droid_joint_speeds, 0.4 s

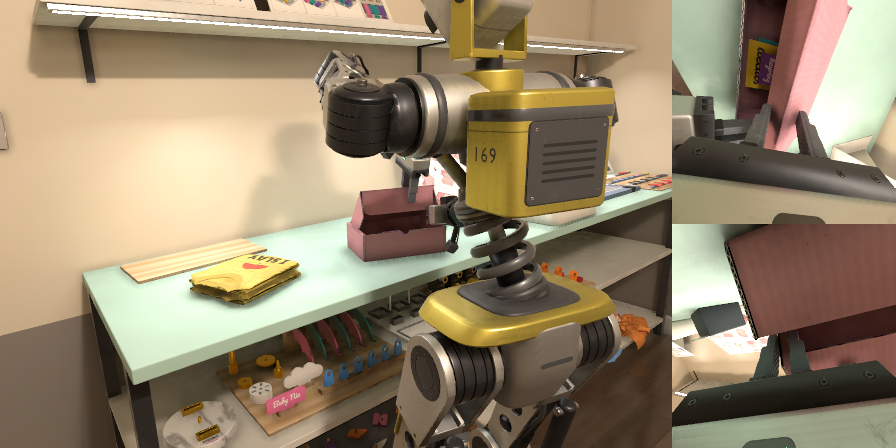R joints 73 41 -123 121 -20 -94 122, 470 -179 94, 96 -12 -24, 14 99 4, 14. L joints 108 -13 -119 67 106 -63 -20, 492 -113 155, 26 -2 -97, 96 -9 26, 34. Torso joints 438. Base. Camera -575 496 387, 91 -34 -24, -36 -93 -4

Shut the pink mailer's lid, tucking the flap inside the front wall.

[-0.37, 0.19, 0.16, 0.45, -0.37, -0.31, -0.50, 0.85, 0.04, 0.08, -0.04, 0.39, -0.42, 0.19, 0.36, 0.70, -0.002, 0.000, 0.000, 0.000]
